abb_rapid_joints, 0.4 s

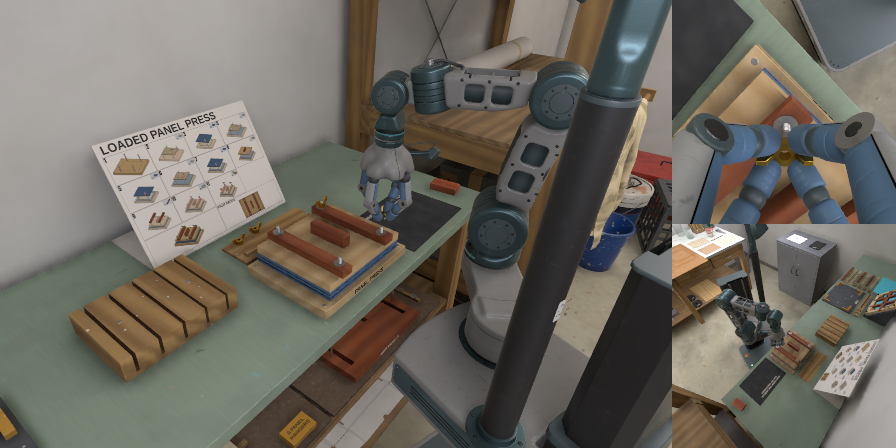R joints 38 -73 -18 121 0 77 -72, 387 35 145, 0 0 -100, -29 96 0, 15, tips 0 -16 157, 17 0 157, 0 17 157, -17 0 157. Torso joints 545. Base. Camera -270 623 666, 69 -49 -54, -56 -82 2
MoveAbsJ [38.0,-73.1,-18.0,121.5,0.3,76.8,-71.8], vmax, fine, tool0;
g_MoveTo 14.8;
Set_thumb [0.0,-16.4,157.1];
Set_index [17.3,0.0,157.1];
Set_middle [0.0,17.5,156.9];
Set_ring [-16.6,0.0,156.7];
Set_torso [545.5];
Set_base [0.0,0.0,0.0];

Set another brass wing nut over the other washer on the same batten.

MoveAbsJ [37.6,-73.2,-16.2,124.1,0.5,73.5,-73.0], vmax, fine, tool0;
g_MoveTo 0.2;
Set_thumb [0.0,-12.0,154.4];
Set_index [9.3,1.0,154.1];
Set_middle [0.0,10.0,153.2];
Set_ring [-10.6,1.0,154.7];
